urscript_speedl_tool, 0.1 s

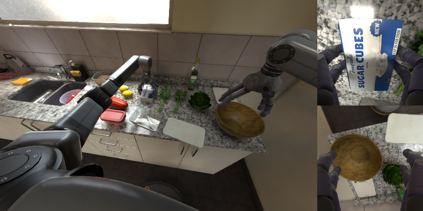R 399 374 346, 0 100 0, -95 0 32, 151, tips 22 -87 176, 22 87 176, -22 87 176, -22 -87 176. L -88 594 717, 0 100 0, 99 0 -13, 111, tips 22 65 176, 22 -65 176, -22 -65 176, -22 64 176. Camera 627, 0 73 68, 100 0 0

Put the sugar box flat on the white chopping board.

speedl(in_tool([0.000, 0.000, 0.000, 0.00, 0.00, 0.00]), a=5) # right
rq_move(0) # right
set_thumb([0.000, 0.000, 0.000]) # right
set_index([0.000, 0.000, 0.000]) # right
set_middle([0.000, 0.000, 0.000]) # right
set_ring([0.000, 0.000, 0.000]) # right
speedl(in_tool([0.000, 0.000, 0.000, 0.00, 0.00, 0.00]), a=5) # left
rq_move(77) # left
set_thumb([0.000, -0.011, 0.000]) # left
set_index([0.000, 0.015, -0.001]) # left
set_middle([0.000, 0.015, -0.001]) # left
set_ring([0.000, -0.019, 0.000]) # left
